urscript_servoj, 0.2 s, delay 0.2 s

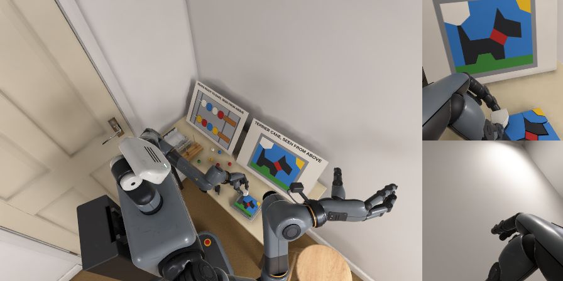R joints 33 24 -10 137 -14 -83 105, 560 -206 674, 89 44 -13, 46 -86 23, 96, tips 17 -13 122, 29 106 123, 6 107 125, -18 107 121. L joints 0 54 -58 120 -11 -52 121, 419 128 84, 12 -50 -86, -86 -49 17, 7, tips 16 -29 123, 25 -61 125, 6 -45 64, -14 -43 56. Torso joints 761. Base. Camera 157 -317 1249, 17 56 -81, 91 -40 -9
servoj([0.5740, 0.4209, -0.1737, 2.3977, -0.2473, -1.4490, 1.8356]) # right
rq_move(0) # right
set_thumb([0.017, -0.013, 0.122]) # right
set_index([0.029, 0.106, 0.123]) # right
set_middle([0.006, 0.107, 0.125]) # right
set_ring([-0.018, 0.107, 0.121]) # right
servoj([-0.0006, 0.9466, -1.0128, 2.0909, -0.1853, -0.9137, 2.1143]) # left
rq_move(236) # left
set_thumb([0.016, -0.029, 0.123]) # left
set_index([0.025, -0.061, 0.125]) # left
set_middle([0.006, -0.045, 0.064]) # left
set_ring([-0.014, -0.043, 0.056]) # left
set_torso([0.761])
set_base([0.000, 0.000, 0.0000])

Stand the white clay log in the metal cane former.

servoj([-0.0061, 0.9232, -1.0180, 2.0540, -0.2056, -0.8939, 2.1187]) # left
rq_move(255) # left
set_thumb([0.018, -0.039, 0.120]) # left
set_index([0.024, -0.050, 0.121]) # left
set_ring([-0.013, -0.043, 0.056]) # left
set_base([0.000, 0.000, 0.0001])
